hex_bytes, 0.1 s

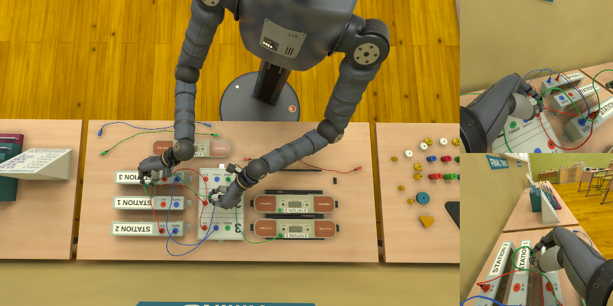R -304 1042 46, -26 71 -66, -95 -7 31, 0, tips 16 37 124, 17 58 126, 7 45 63, -10 43 56, -22 42 51. L -67 1066 -1, -70 71 4, 14 8 99, 0, tips 17 -36 124, 16 -57 126, 6 -45 62, -10 -43 56, -22 -42 51. Base. Camera 1261, 0 99 15, 100 0 0

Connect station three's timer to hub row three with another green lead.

800800800800800800FFF800800800800800800800800800800800800800800800800800800800800800FFF8008008008008008008008008008008008008008008007FF8008B0
